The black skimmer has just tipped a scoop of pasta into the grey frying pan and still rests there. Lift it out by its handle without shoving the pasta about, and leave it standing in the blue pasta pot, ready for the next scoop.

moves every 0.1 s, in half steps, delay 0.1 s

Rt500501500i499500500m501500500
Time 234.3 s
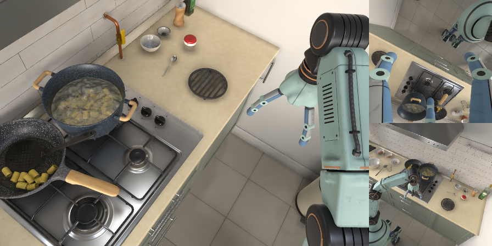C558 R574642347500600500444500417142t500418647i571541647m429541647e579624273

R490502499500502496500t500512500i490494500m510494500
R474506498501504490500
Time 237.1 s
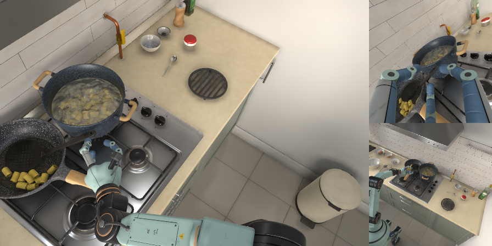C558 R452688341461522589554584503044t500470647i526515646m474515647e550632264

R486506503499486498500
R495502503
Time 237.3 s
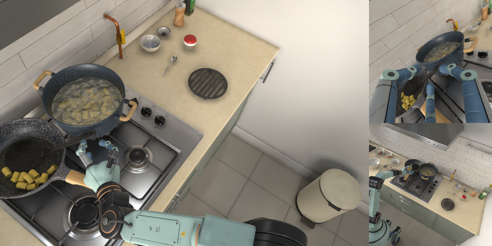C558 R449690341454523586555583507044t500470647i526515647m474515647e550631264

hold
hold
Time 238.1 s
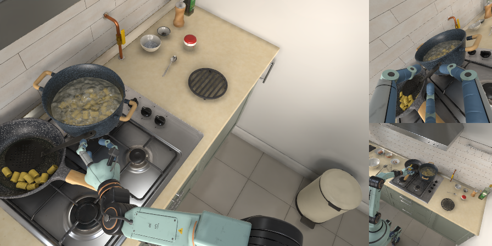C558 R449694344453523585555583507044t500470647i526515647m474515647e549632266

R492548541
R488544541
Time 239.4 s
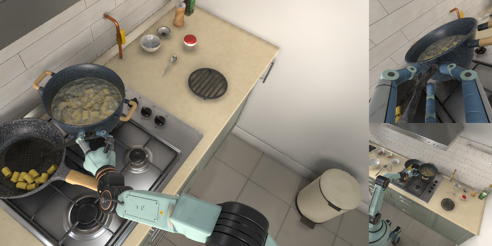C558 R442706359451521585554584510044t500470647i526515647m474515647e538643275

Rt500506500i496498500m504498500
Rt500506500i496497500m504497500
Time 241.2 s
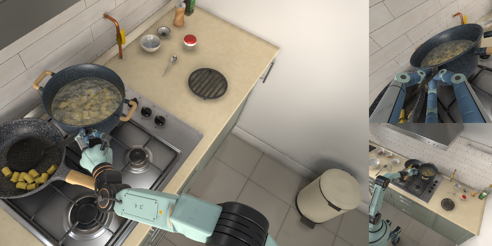C558 R439700359451519585553584512003t500489646i506507643m495508643e538642274

R479442500i481482483m515479485
R478432501
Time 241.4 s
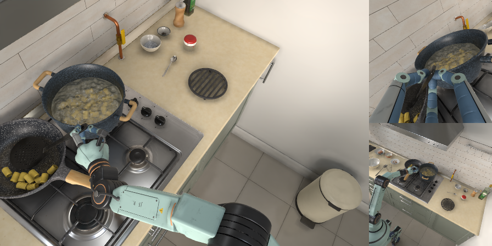C558 R437694359451519585553584512003t500489646i507506643m496508643e539642274

R479420503t500527482m512478485
R485408501
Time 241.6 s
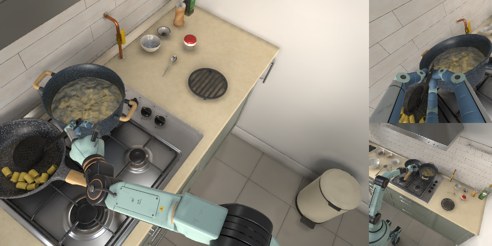C558 R435687359451519585553584512003t500489646i508505643m497508642e539641273

R492404502i480485483m510477486
R496396502
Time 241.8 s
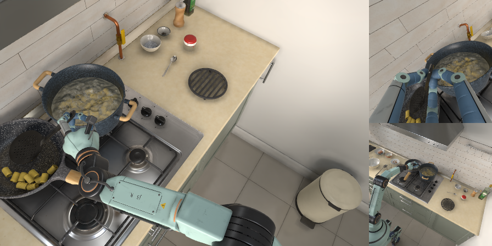C558 R433678360451519585553584512003t500489647i508504643m497508642e540640272

R498398501
R498400501t501528481i481485484m509476487
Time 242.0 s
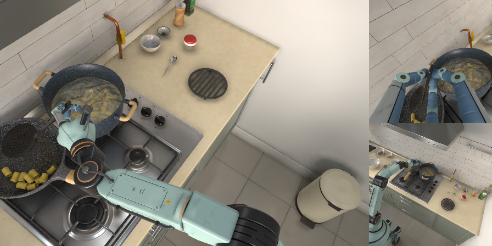C558 R432666360450519585553584512003t500489647i508504643m497508642e542638271

R498406501
R498416501t501528481i481485485m507475487
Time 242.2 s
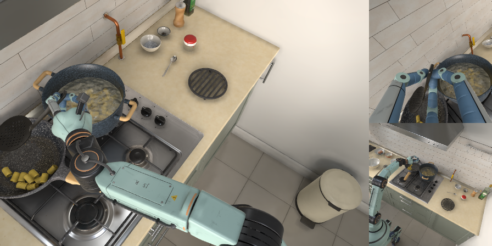C558 R432655360450519585553584512003t500489647i508504643m497508642e543638271

R500430500
R500442500t501528480i482485485m506474487
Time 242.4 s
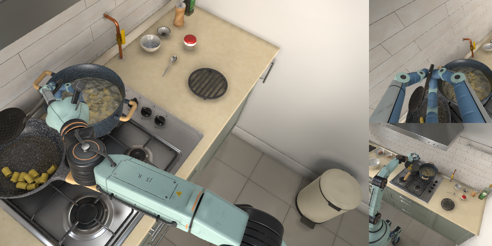C558 R432646360450519585553584512003t500489647i508504643m497508642e543638271

R498456501
R498478501t501529480m505473488
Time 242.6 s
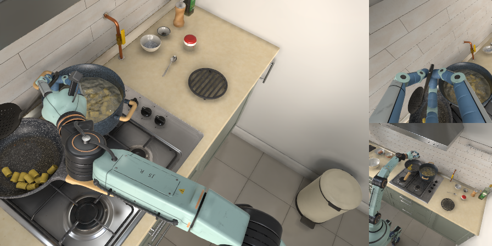C558 R432639360450519585553584513003t500489647i508504644m497508642e542638271

R500494500t501529480i482486486
Rt501529480i483486486
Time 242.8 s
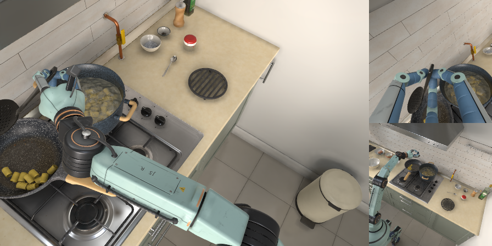C558 R432636360450519585553584512003t500488647i508504644m497508643e541639271

Rt501529479m504473488
R501500502498502501500t501529479i483485486
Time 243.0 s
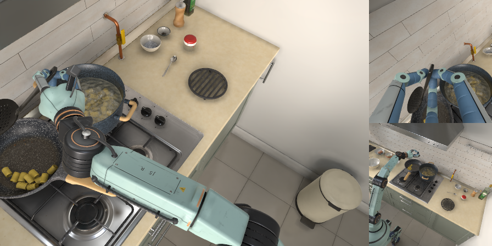C558 R432636360450519585553584513003t500488647i508504644m497508643e541639271

R514500508498506501500t502529479
R530500518498512501500t502529479
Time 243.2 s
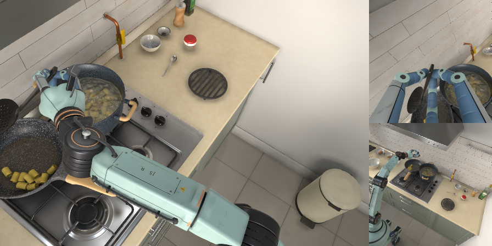C558 R432636360451519585553584512003t500488647i508504644m497508643e541639271

R550500530499520503500t502530479
R564502538499526503500t502530479m504474489
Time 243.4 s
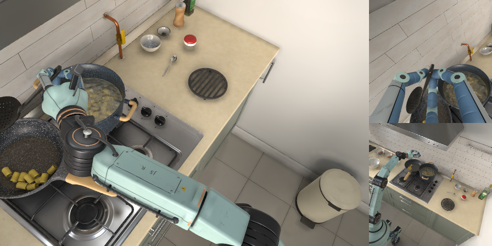C558 R435636362454519587553584509003t500488646i508504644m497508643e542638271

R575504546496532502500t502530479
R581506549496536502500t502530479m503474489
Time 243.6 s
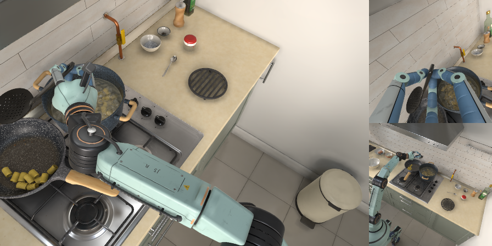C558 R442637366463519591553585504003t500488646i508504644m497508643e543638272

R582512551496538502500t502530478i484484486
R574520544496538502500t502530478
